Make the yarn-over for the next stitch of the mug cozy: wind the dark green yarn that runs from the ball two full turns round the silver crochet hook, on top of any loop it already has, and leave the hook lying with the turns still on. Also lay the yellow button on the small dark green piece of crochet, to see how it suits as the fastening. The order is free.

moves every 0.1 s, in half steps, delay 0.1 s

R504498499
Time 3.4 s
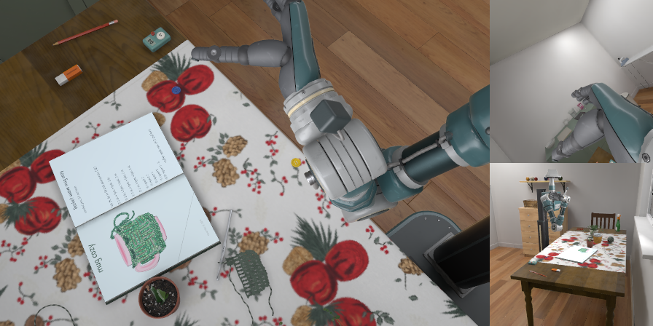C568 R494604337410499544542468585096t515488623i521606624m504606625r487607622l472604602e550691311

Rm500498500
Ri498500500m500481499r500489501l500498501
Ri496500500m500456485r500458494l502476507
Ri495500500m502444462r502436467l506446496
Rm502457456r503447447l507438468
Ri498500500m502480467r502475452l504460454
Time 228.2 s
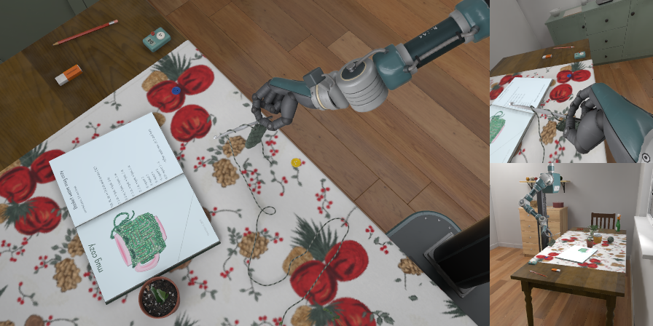C568 R505703352440566455452515586000t518537606i520552609m506545563r490543556l478542551e615630372

hold
hold
hold
hold
hold
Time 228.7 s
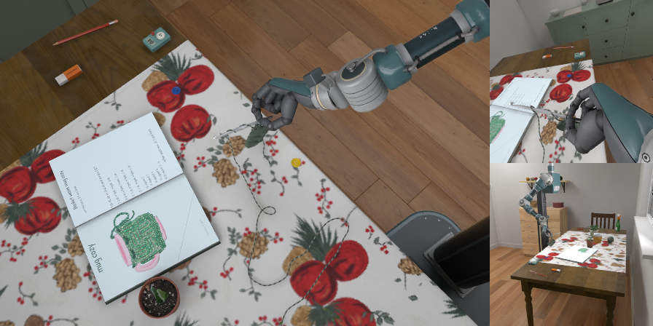C568 R505703352440566455452515586000t518537606i520552609m506545563r490543556l478542551e615630372

hold
hold
hold
hold
hold
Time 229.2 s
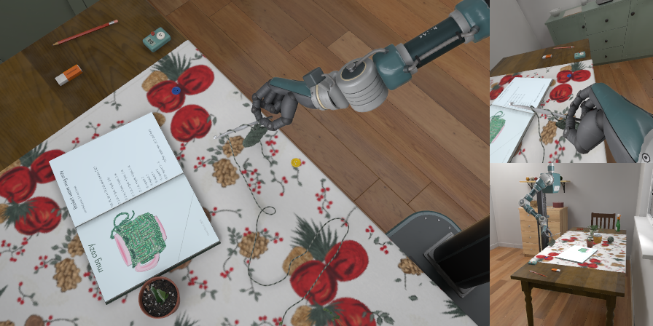C568 R505703352440566455452515586000t518537606i520552609m506545563r490543556l478542551e615630372

hold
hold
hold
R491514504
R480530510
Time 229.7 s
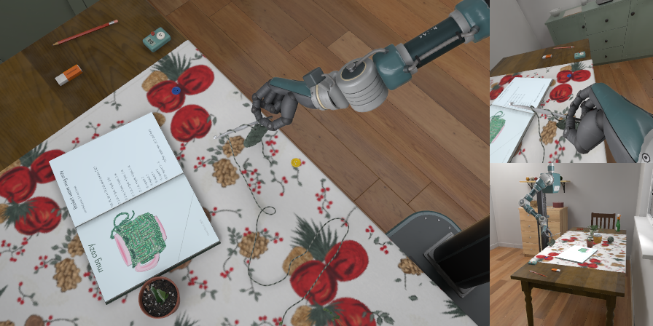C568 R505703352440566455452515586000t518537606i520552609m506545563r490543556l478542551e615630372

R476534505
R483532497
R492530486498500501500e497532458
R498530477e504534450
R504528468500500503500e503530453
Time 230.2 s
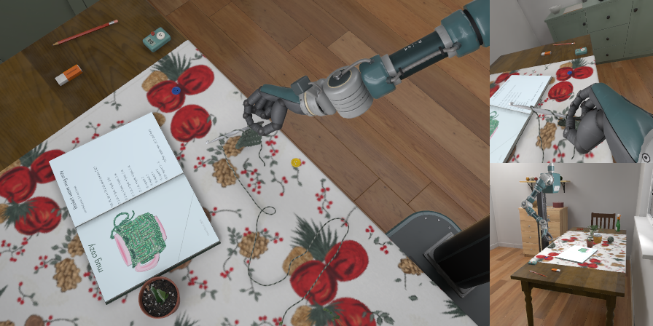C568 R500711352440565454452515586000t518537606i520552609m506545563r490543556l478542551e611636366

R506526464500500503500e503526456
R505526462e501526454
R499524464500502503500e497524455
R491522467e489522461
R485522469500500500500e480518470
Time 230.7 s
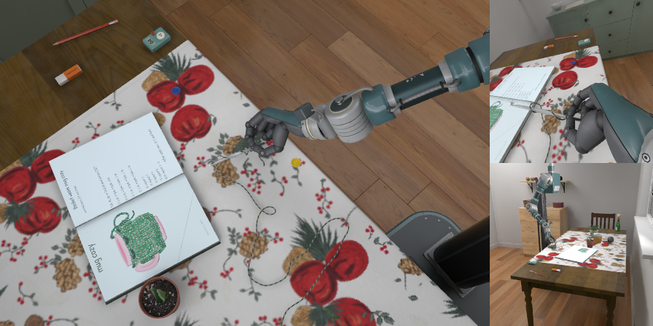C568 R500718344438564454452515586000t518537606i520552609m506545563r490543556l478542551e612643353

R475520476e468514479
R470518482500500497500e462512485
R479510491
hold
R502498499
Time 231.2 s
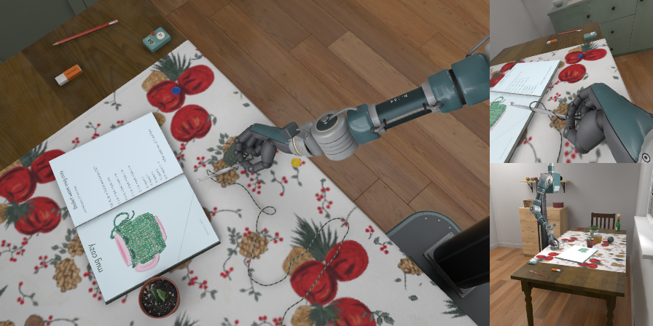C568 R494723338438564454452515586000t518537606i520552609m506545563r490543556l478542551e606647347

hold
hold
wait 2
R503500500
hold
hold
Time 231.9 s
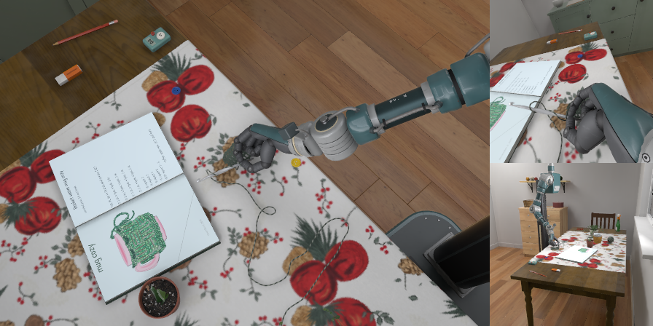C568 R494723338438564454452515586000t518537606i520552609m506545563r490543556l478542551e606647347

hold
R486502505502504496500
R471504514506510491500
R464506521507512490500
R469506525507510490500
R476504528506508491500
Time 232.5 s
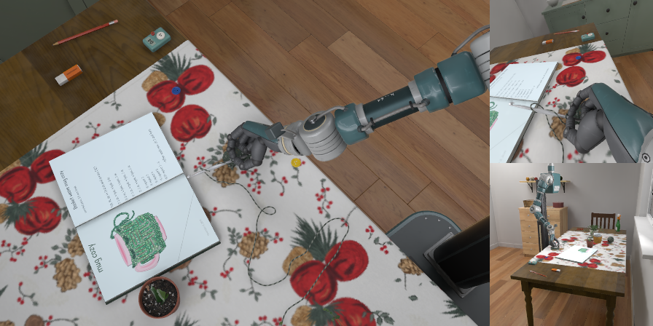C568 R489724342439569460458515589000t518537606i520552609m506545563r490543556l478542551e600647348

R481504531504508492500e464492519
R484504536503506493500
R487502539504506492500
R487502539504506492500
R487502539505506494500
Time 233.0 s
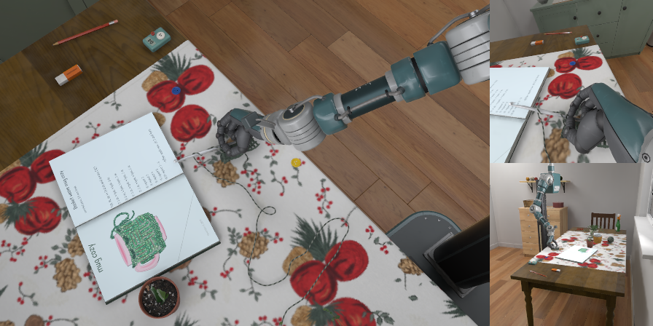C568 R484726351442575467465514593000t518537606i520552609m506545563r490543556l478542551e591646352

R488504538505506494500
R489502535503504493500
R494500522502502496500
R499498508502502499500
hold
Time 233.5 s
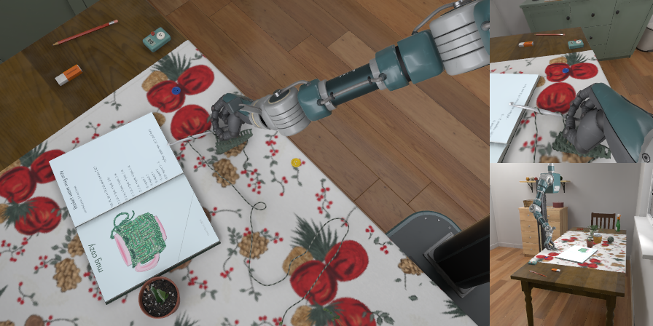C568 R480727361445579472469513594000t518537606i520552609m506545563r490543556l478542551e585644355

hold
hold
hold
R496494508
R492488516e489488518
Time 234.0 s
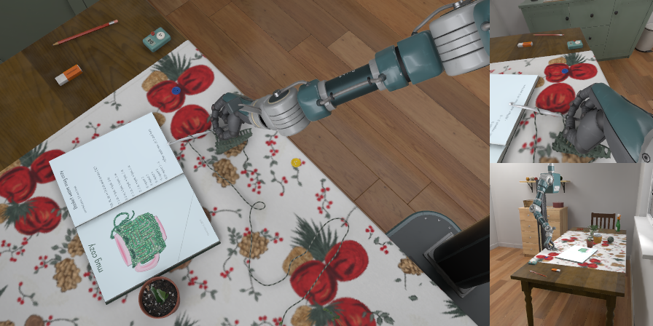C568 R480727361445579472470512595000t518537606i520552609m506545563r490543556l478542551e585644355

R490484520500500503500e486486522
R490484520e489488518
R491484519e491488514
R490484517498500501500e489490513
R495488511
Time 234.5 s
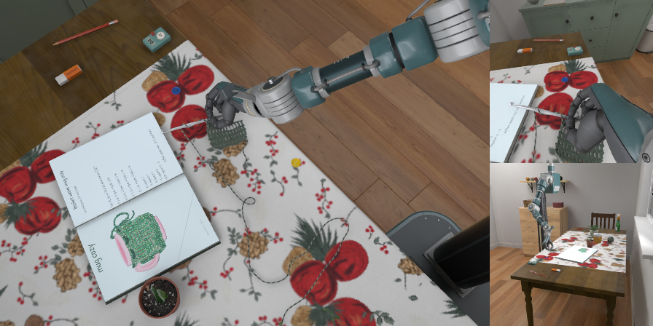C568 R477723367444578472470512595000t518537606i520552609m506545563r490543556l478542551e583641359

hold
hold
hold
R498506511504502492500
R496514522507502485500
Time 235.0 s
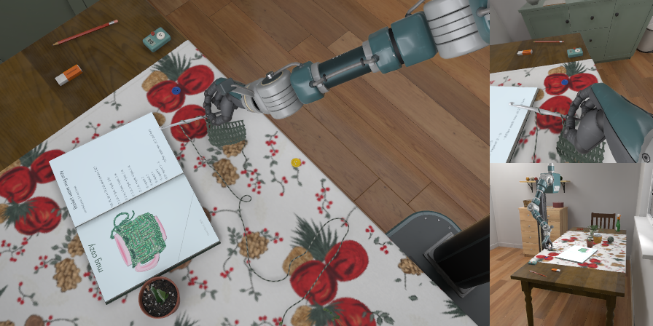C568 R477722368444578472470513595000t518537606i520552609m506545563r490543556l478542551e582640360

R496514528508504484500
R498514528508504484500
R497514527507504483500
R497512527508504480500
R496510528508504480500
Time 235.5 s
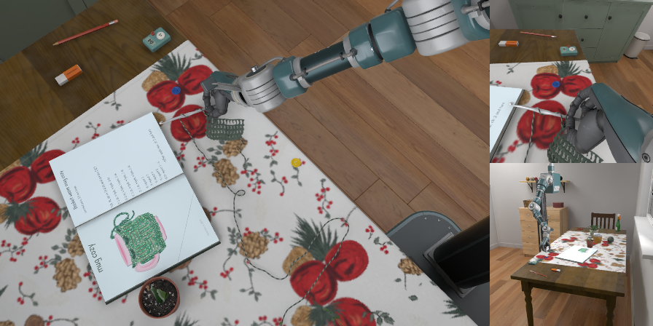C568 R476727376456588480476510596000t518537606i520552609m506545563r490543556l478542551e574638360

R497510527509504481500
R500506517506504488500
hold
hold
hold
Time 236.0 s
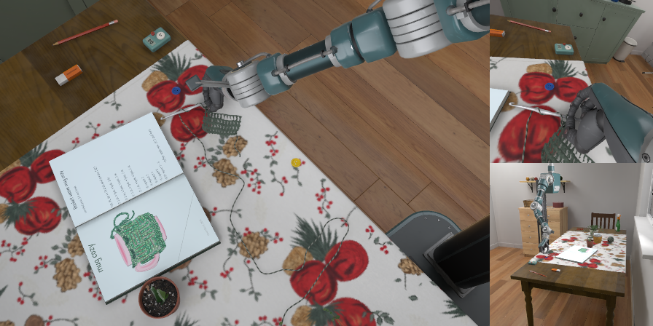C568 R475729381466593485480508598000t518537606i520552609m506545563r490543556l478542551e566636358

hold
hold
R503502500
R501506502
R501506502
R503506500
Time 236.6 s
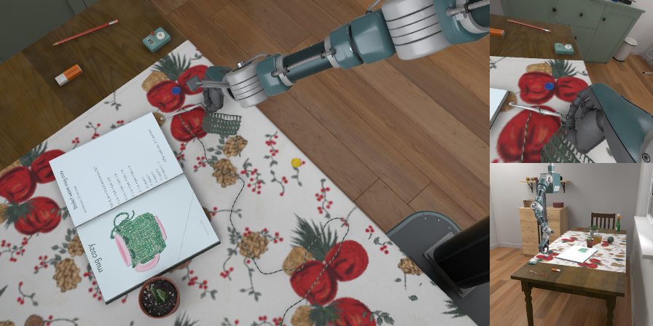C568 R475730382465593485480508598000t518537606i520552609m506545563r490543556l478542551e565637358

R503506500
R503498500
hold
R502498499
hold
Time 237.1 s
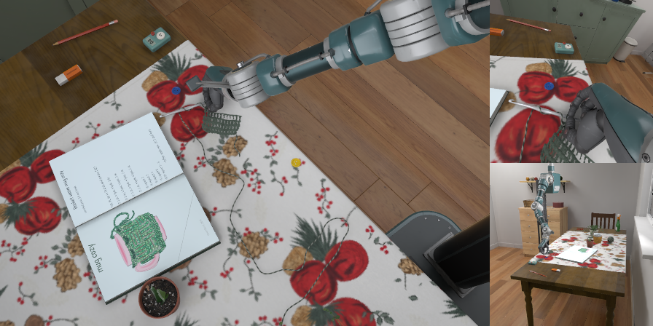C568 R475731382465593485480508598000t518537606i520552609m506545563r490543556l478542551e565637357

hold
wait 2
R503496500t500505497i500495495m500500501r500499501l500500501
Rt500500499i500501498m500499506r500498503l501499504
R503496500t500496500i499508499m500499509r500497508l501498507
R504492499t500494501i499510500m500501508r500499505l500499504
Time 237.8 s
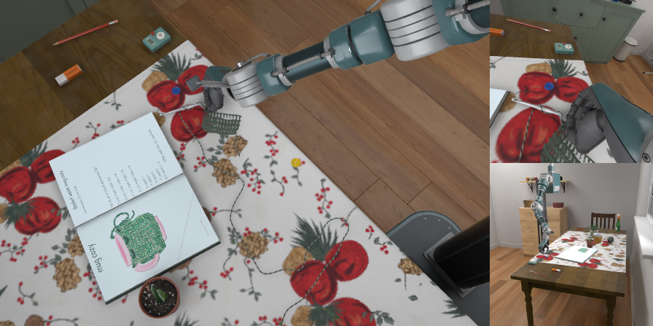C568 R475730382465593485480508598000t518537606i520553608m506544566r490542558l478541553e565637357

R506486501i498509500m500500506r500499503
R508478501r500500502l500500502
R508468501i499501500m500499502
R511454505r500500502
R509446506r500500502
